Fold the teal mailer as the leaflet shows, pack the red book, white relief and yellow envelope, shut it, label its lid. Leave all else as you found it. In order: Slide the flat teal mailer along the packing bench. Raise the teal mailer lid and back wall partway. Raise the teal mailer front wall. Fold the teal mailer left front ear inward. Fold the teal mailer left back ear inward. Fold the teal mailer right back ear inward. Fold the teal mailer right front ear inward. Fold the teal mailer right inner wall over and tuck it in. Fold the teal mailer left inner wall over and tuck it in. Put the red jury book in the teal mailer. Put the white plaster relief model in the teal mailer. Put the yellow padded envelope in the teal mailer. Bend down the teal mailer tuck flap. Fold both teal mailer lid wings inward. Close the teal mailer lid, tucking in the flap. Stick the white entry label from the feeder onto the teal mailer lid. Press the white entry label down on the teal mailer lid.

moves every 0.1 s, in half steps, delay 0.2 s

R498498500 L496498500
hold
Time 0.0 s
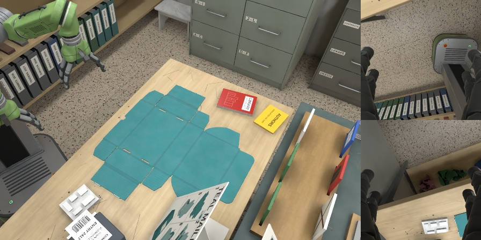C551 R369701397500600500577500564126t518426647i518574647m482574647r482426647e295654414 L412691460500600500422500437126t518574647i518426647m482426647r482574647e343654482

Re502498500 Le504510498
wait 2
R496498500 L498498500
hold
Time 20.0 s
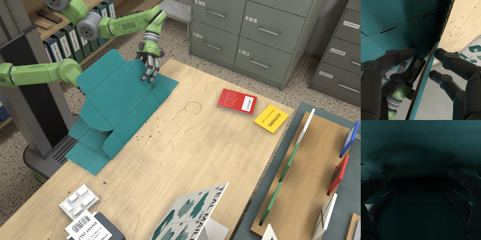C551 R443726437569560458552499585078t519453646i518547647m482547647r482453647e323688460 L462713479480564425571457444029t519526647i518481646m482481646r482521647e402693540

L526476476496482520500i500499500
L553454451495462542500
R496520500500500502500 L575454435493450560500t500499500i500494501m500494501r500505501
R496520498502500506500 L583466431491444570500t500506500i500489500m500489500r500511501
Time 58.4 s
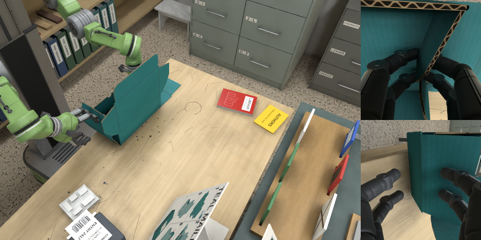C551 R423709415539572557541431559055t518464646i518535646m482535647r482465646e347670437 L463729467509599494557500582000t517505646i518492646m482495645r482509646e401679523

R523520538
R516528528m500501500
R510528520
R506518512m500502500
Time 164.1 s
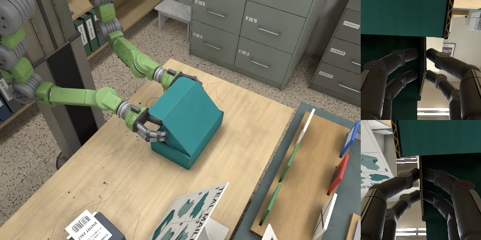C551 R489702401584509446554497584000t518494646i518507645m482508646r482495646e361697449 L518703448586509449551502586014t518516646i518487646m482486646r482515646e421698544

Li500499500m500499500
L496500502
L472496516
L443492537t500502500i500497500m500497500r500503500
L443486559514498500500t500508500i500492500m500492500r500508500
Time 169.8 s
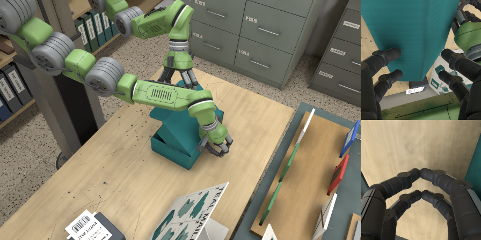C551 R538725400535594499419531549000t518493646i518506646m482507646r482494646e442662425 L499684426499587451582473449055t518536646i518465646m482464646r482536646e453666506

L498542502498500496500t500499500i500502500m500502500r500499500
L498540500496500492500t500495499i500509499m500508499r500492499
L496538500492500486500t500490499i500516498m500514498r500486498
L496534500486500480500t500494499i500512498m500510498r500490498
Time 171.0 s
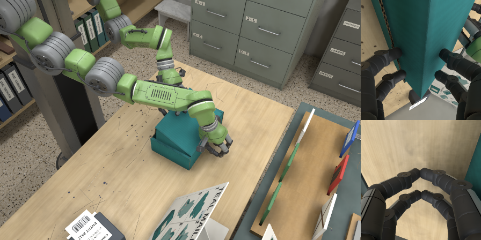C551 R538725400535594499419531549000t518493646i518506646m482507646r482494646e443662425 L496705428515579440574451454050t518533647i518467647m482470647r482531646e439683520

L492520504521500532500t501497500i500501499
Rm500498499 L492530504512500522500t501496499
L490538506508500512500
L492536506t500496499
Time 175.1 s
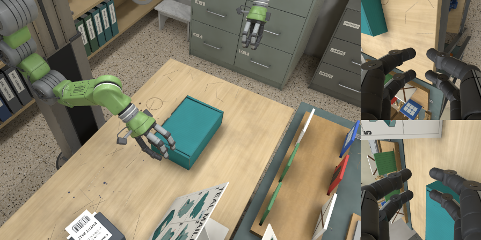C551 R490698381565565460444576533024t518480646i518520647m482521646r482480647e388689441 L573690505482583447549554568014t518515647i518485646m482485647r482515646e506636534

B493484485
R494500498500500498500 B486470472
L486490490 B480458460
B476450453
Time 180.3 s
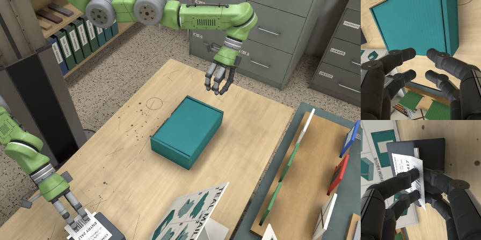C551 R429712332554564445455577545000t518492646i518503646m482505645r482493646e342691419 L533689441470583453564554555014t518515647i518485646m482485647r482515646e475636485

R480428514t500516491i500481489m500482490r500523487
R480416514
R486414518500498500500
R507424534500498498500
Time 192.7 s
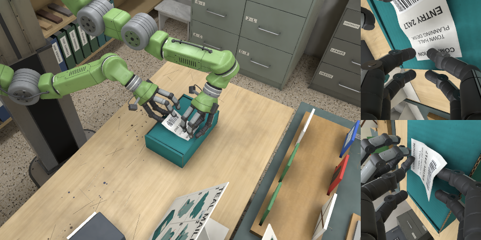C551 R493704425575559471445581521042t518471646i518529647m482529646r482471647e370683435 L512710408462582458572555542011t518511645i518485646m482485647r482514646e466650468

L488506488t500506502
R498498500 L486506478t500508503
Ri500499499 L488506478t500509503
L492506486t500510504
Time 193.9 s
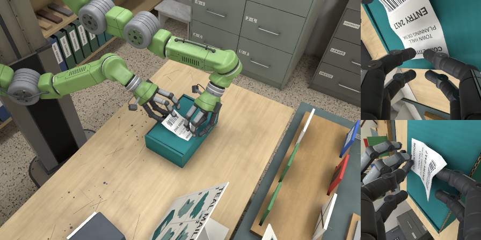C551 R493704425575559471445581521041t518471646i518529646m482529646r482471647e370682435 L515710412462582458572555543010t518511645i518485646m482485647r482514646e469648469

L470510511
Ri500500501 L466512497t501517505
L468514483t502516504
L472516472
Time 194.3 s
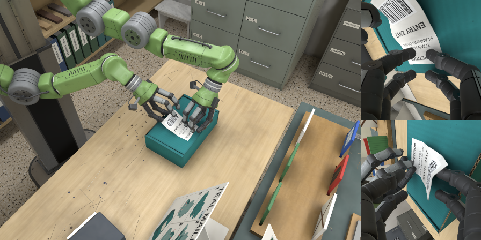C551 R493704425575559471445581521042t518471646i518529646m482529646r482471647e370682435 L512709414463583458572554543014t518515647i518485646m482485647r482514646e465651472

L479516466
L483516466
L488516474
hold
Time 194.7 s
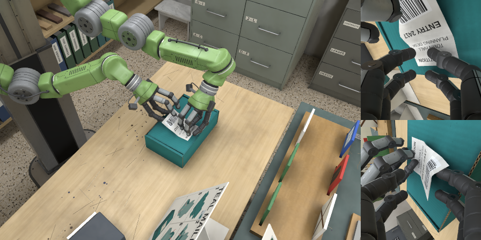C551 R493704425575559471445581521042t518471646i518529647m482529646r482471647e371682435 L509709409462583459572554543015t520516646i518485646m482485647r482514646e464651469

Lt499513504
hold
Ri500500499 L492516496498498502500t498513504
L494516498502492506500t498512504
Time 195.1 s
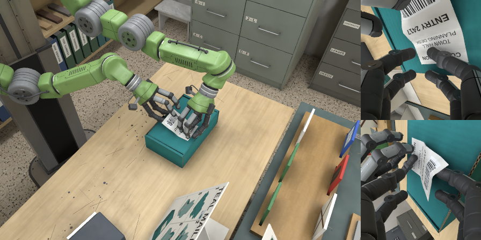C551 R493704425575559471445581521042t518471646i518529647m482529646r482471647e371682435 L509709408462583459572554543015t520515646i518485646m482485647r482514646e464651468

L496518498506484510500t498512504
Re502498500 L498520500510480514500t497512504e508508500
Re502496500 L498520502510482514500e510512500
R496500500502500504500 L496518500504488510500t498512504
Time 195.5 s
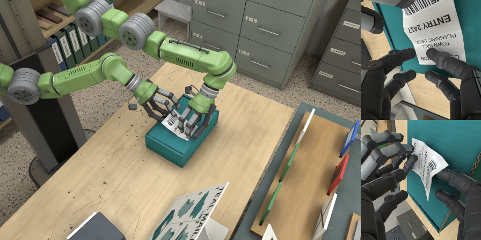C551 R493704425575559471445581521042t518471646i518529646m482529646r482471647e371682435 L510710408461583460565556552013t519514646i518485646m482485647r482514646e465650468

R492500504504500510500 L494514498500494504500
R490500506506500514500 Lr500503501
R486500508506500514500i500502500 Lt499514504
R484500508506500514500
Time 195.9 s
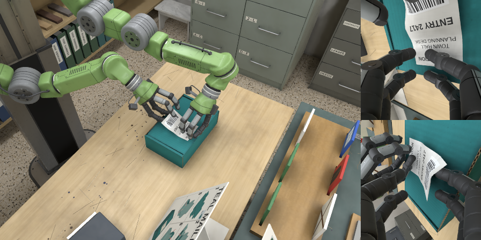C551 R492704425572564473440577523040t518471646i518527647m482529646r482471647e372681434 L510710409460582460559557557011t518512646i518485646m482485647r482512646e466650467

R484500508506500516500 Lr500505502
R488498506504500516500 Lt500515504
R492500504504500514500 Lt500515504r500505502
R496500502 Lr500505502
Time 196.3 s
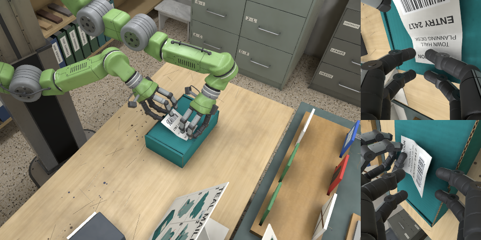C551 R489705427565572476433570525042t518471646i518529647m482529646r482471647e374678435 L510710408460582459559557557013t517513646i518485646m482485647r482513646e466650468

Ri500499500
L494514500t501515504r500506502
hold
Lt501515505r500507502
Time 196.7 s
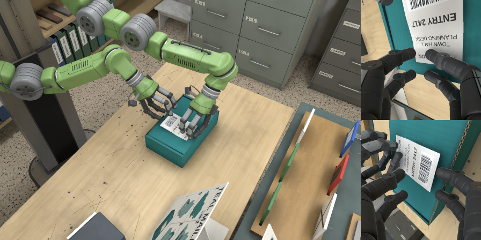C551 R489705428563574476431567526042t518471646i518529647m482529646r482471647e375677435 L510710408460582459559557557013t518513645i518485646m482485647r482513646e466650468

Re506504502
Lr500508503
R494498496502502502500t500499500i500501500m500501500r500499500 L494514502500500498500
R471486470510508506500 L490512504492502488500
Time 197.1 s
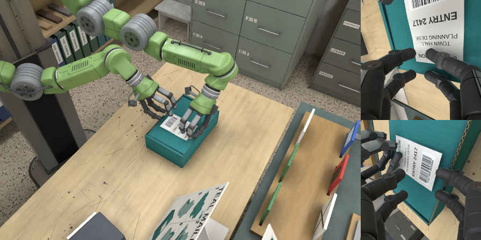C551 R489705428563574476431567526042t518471646i518529647m482529646r482471647e375677435 L510710408460582459559557557013t519514646i518485646m482485647r482514646e466650468

R447470443520516508500e482500474 L486508506486504478500
R433460427524520510500e481500466 L472508514490504482500r500507502
R431458425524520512500 L462510523
R431460425524520512500 L456512529r500499499
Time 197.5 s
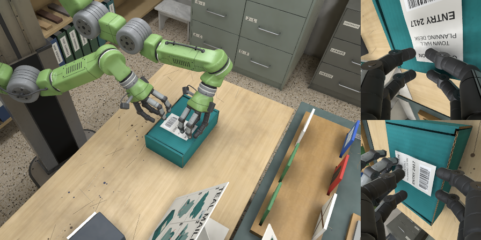C551 R480700418557580480431560540043t518470646i518530647m482530646r482470647e372677430 L509709409469583454567553552013t518514646i518485646m482485647r482520649e459658472

R431462425526520512500 L455514531r500495498
R431460427526520514500 L455514531r500494498e462536523
R435460431522518512500e498480478 L455514531e462532523
R457474455514512508500 L454514529
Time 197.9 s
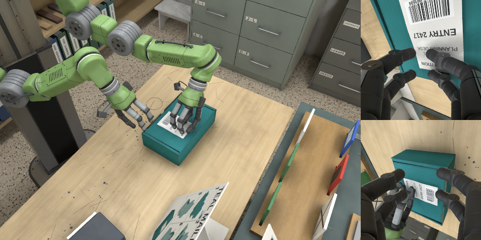C551 R466692403548587488434545559043t518470646i518530647m482530646r482470647e368674423 L501709414470583454567553552014t518514646i518485646m482485647r482517647e451663476

L457514531
L475512536t502513503
R498500502 L495512542t502512503
Re498488500 L522512526
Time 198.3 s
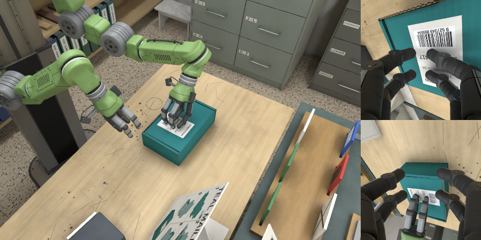C551 R460689397545589491435539565043t518470646i518530647m482530646r482470647e368672420 L495710420470583454567553552014t518515646i518485646m482485647r482515647e444666481

L542510503
L554506481
L555506467
L555506461
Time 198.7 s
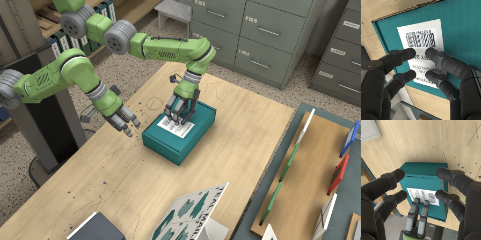C551 R460689398545589491435539565043t518470646i518530647m482530646r482470647e368672421 L502710422468583454567554552012t520513645i518485646m482485647r482515647e451663479

L551506461498500498500
L537508457
L521508454t499515505
L495508450t498515505
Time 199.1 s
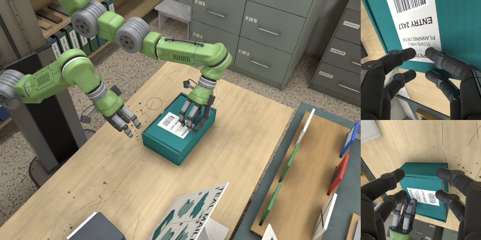C551 R460689398545589491435539565043t518470646i518530647m482530646r482470647e368672421 L513710414468583454567554551012t520513645i518485646m482485647r482515647e462656473

L473510450t498515505
L457512459t498514504
L448514473t498513504
L440514497t498512504
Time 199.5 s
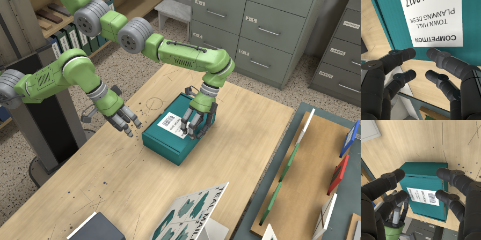C551 R460689398545589491435539565043t518470646i518530647m482530646r482470647e368672421 L510709405469583454567553551015t519516646i518485646m482485647r482515647e461656469

L434516521
L433516537t500510503
L435516541
L435516543
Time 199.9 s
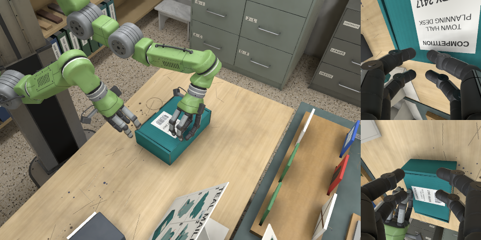C551 R460689397545589491435539566043t518470646i518530647m482530646r482470647e368672420 L499709407470583454568553551014t516515646i518485646m482485647r482515647e451663473

L439510539t501511504
L460492525t502511504
L486470512t502514504i500497500m500497500r500503500
L510450522502502500500t502518501i500491500m500491500r500509500
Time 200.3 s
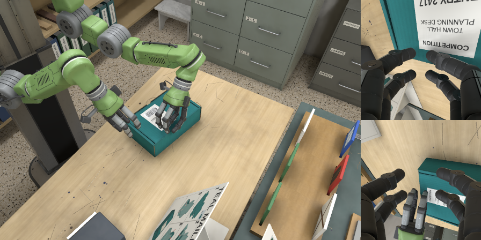C551 R460689398545589491435539565043t518470646i518530647m482530646r482470647e368672421 L489709414469583454567553551017t516517647i518485646m482485647r482515647e441667479

L529436542502502494500t502516498i500486500m500486500r500514500
L545444565502504488500t501504497i500488500m500488500r500512500
L557460581504508484500t500497498m500492500
L564470589506508480500t500494499
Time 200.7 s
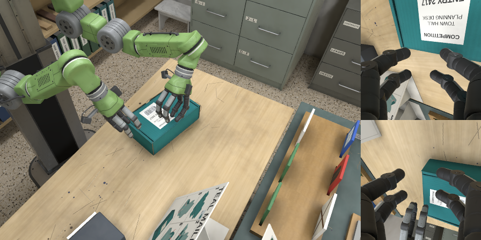C551 R461689397545589491435539565043t518470646i518530647m482530646r482470647e368672421 L495698422472585455570550551047t519536648i518473647m482474647r482527647e443661481

L565472587508508480500
L565474587508508480500
L565472587508508480500
L563472587506508478500
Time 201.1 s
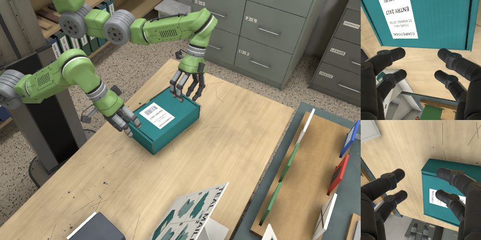C551 R460689398545589491435539565043t518470646i518530647m482530646r482470647e367672421 L510692441482590460579538548044t519530647i518470646m482470647r482530647e449656486

L559472581506506480500
L537482553506504486500
hold
hold
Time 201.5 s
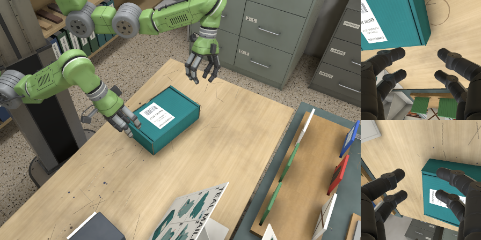C551 R460689398545589491435539565043t518470646i518530647m482530646r482470647e367672421 L522688457491593464585526545044t519530647i518470646m482470647r482530647e455653491

hold
hold
hold
R496498502 L498498500
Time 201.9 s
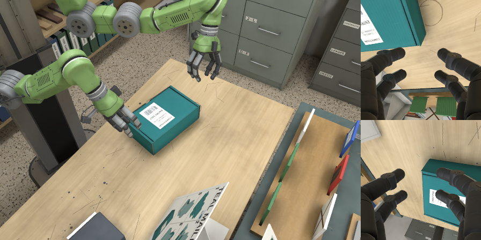C551 R460689397545589491435539565043t518470646i518530647m482530646r482470647e367672421 L522688457492593465586524545044t519530647i518470646m482470647r482530647e454653491

hold
hold
L496498498
hold
R498500502504504500500t500502500i500497500m500498500r500503500 L494500500t500497500i500503500m500503500r500497500
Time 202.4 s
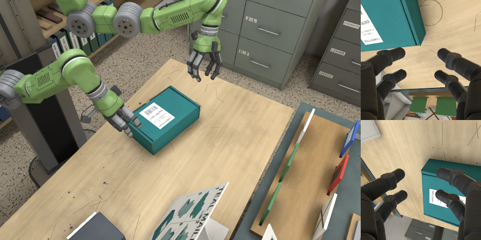C551 R460689398545589491435539565043t518470646i518530647m482530646r482470647e367672421 L522688457492593465586525546044t519530647i518470646m482470647r482530647e455653491

R516508516520522504500t500508500i500492500m500492500r500508500 L484508498498496508500t500492500i500508500m500509500r500491500
R535518529538542505500t500512500i500488500m500489500r500512500 L474518496498494514500t500488500i500512500m500512500r500488500
R547524535548552507500t500512500i500488500m500489500r500512500 L468524495500494518500t500488500i500512500m500512500r500488500
R547524535550554507500t500501500i500497499m500498500r500503499 L466524493500494518500t500497499i500504499m500505499r500495499
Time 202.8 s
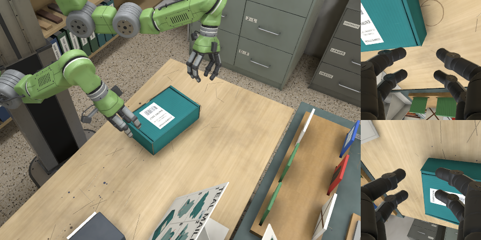C551 R463690400542590495442531575034t518475646i518525647m482526646r482475647e371669420 L520689456489593464584528547034t519525647i518475647m482475647r482525647e454653491

R545524535548554507500t500505498i500492497m500492498r500508497 L466524493500492518500t500494498i500509497m500510497r500490497
R543524535548554507500t500502500i500498500m500497500r500502500 L466524493498492518500t499500500i500500501m500501500r500499500
R543522537550552505500t500502500i500497500m500497500r500503500 L466524493498494518500t500497500i500504500m500504499r500496499
R543524535550554505500t500504499i500494499m500495499r500506499 L466522495498494518500t500496499i500505498m500505498r500495498
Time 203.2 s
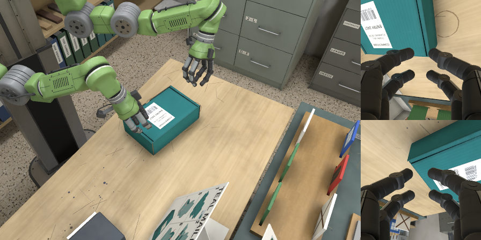C551 R473696408538592511476498597016t518484646i518515645m482517645r482485645e379664418 L514695455480591463577538551015t519516645i518485645m482486645r482514645e451653491

R545526535550554507500t500499500i500501500m500501500r500499500 L466524495500492520500t500501500i500501500m500499500r500501500
R543526535548552507500t500503499i500497499m500496499r500503499 L466524495500492520500t500499500i500503500m500503500r500497500
R534530527538544505500t500499501i500503501m500501501r500497501 L466526493500492518500t500502501i500497502m500496502r500504502
R524536520528532502500t500501500i500497500m500498500r500502500 L466530495498494518500t500499500i500502500m500501500r500499500
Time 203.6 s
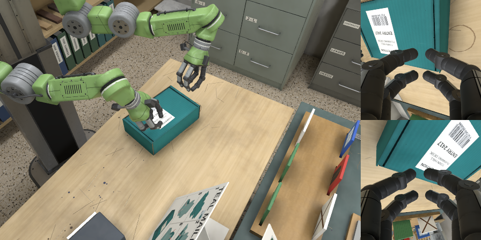C551 R483701416541587528514463592011t518486645i518513645m482514645r482487645e384661417 L507700453469587461568548555011t518514645i518487645m482488645r482512645e450653491

R510536512516518500500t500503499i500494498m500494498r500506498 L474532496498496512500t500501501i500497501m500497501r500503501e500508500
R500534504t500499501i500502501m500501501r500498501 L486534498500498506500e502512500
R496522500 L494534500
R494510502 L496532500i500499500
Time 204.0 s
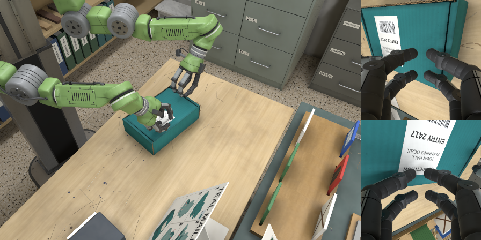C551 R488709420545582535533449579006t518488645i518510645m482511645r482490645e385664417 L502706452462583459561556557012t518515646i518487646m482487646r482513646e449655491

R482506514t500493503 L498518500
R466508529t501492503
R459508537t501491503 Lr500504501
R457508539t501491503 Lt500505502r500505502
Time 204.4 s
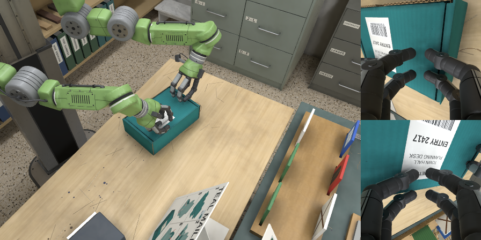C551 R486710422545582535533448579009t518490645i518515646m482514647r482485646e382666418 L502711452462583460560555557011t519512645i518485647m482486646r482512645e449657491

R457508539t501490504 L496506498500500502500t500506502
R457510537t501490504 Lr500506502
R459510539t501490504 Lt500507503
R463510539t501490503 Lt500507503r500507502
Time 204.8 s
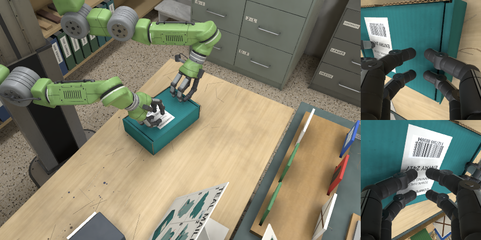C551 R478710429546582534533448579011t518488645i518515646m482515647r482485646e373670422 L502711452462583460560555557011t519512645i518485646m482486646r482512646e449657491

R485510540t501490503 Lt500508503
R513510538t501490503 Lr500508502
R534512517t501490503 Lt500509503
R544512489 Lr500507502
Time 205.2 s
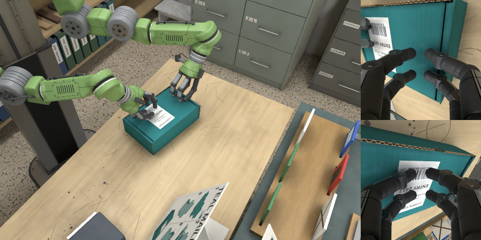C551 R474709437546582534533449579013t518486646i518515646m482515647r482485646e371671425 L501711452462583460560555557012t519513646i518485646m482486646r482513646e450657491

R545510467t500490504 Lr500507503
R545510457 Lt500509503r500508503
R545510453 L496510500
R545508455t499487505 Lt499510504
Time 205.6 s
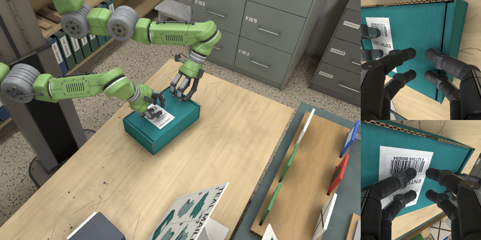C551 R482709435545582535533448579011t520487645i518515646m482515647r482485646e380667423 L501711452462583460560556557012t519513646i518485646m482486646r482513646e450657491

R545508467t499485505 Lr500509503
R542510485 Lt500511504
R526512510t499485504
R507512532t498484504
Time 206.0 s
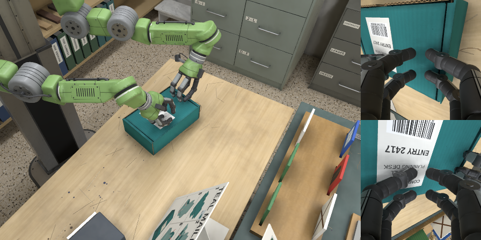C551 R492709427545582536533448579011t519488646i518515646m482515647r482485646e390662419 L501711452462583460560555557012t518513646i518485646m482486646r482514646e450657491

R483514544 Lt500512503r500509503
R463518551
R453518549
R449518547t501490503
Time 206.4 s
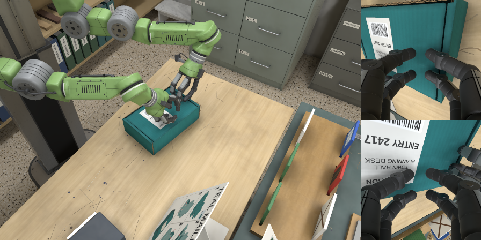C551 R492708433545582535533448579016t517483647i518515646m482515647r482485646e387664423 L501711452462583460560555557012t518513646i518485646m482486646r482514646e450657491

R449518545t501491503 Lt500513504r500510503
R453514543
R468496529t502492503
R484472508t502489503i500503500m500504500r500497500 L498506502t500516503i500497500m500497500r500513502
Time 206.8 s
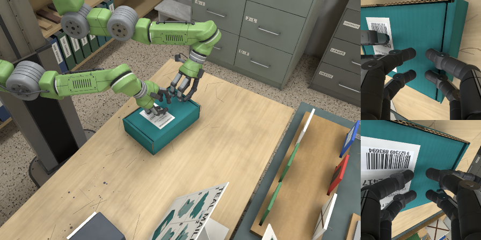C551 R483709442546582534532448579016t516483647i518515646m482515647r482485646e377669427 L501711452462583459560556557013t518514646i518485646m482486646r482514646e450657491

R486446484498498500500t502485501i500509500m500509500r500491500 L506478510500504496500t500523502i500492500m500491500r500520501
R475430460496496502500t501490498i500514500m500514500r500486500 L518444520498508488500t500530501i500487500m500486500r500527500
R457444435490494504500t500494497i500515500m500515500r500485500 L537424531492516474500t500530498i500485500m500484500r500522499
R445462413484492504500t500499498 L549418543489526460500t500510498m500489500r500505499
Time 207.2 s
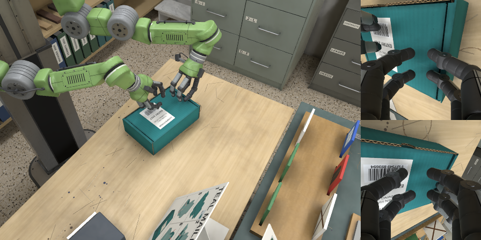C551 R479702442545582534532449580034t518470649i518520646m482520647r482480646e375666426 L503708453463584460562555556031t518527648i518481646m482481646r482527648e450654492

R436472403482492506500i500506500 L553420547489532452500t500493499r500496499
R436474399482492506500 L551424543489530452500t500487500i500497500r500493500
R438476397482492508500 L532454527491518470500t500490500
R440476397482492508500
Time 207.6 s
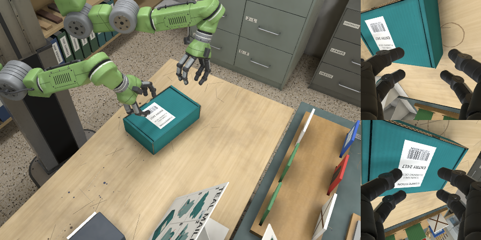C551 R468694424541587527530459586050t519467647i518532647m482532647r482468646e370664421 L514691462480589459584537539056t518540646i518468647m482468646r482536647e451650495

R442476399482492508500 L500500502500502498500
R444480407484492506500
R461486439488494504500
hold
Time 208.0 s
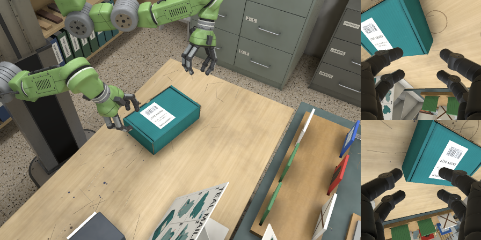C551 R457689403535592519527471592050t519467647i518533647m482533647r482467646e367660416 L518688464485589457589530533050t518533646i518467647m482467646r482533647e452651496

R494498498498500502500
hold
L498498500
hold
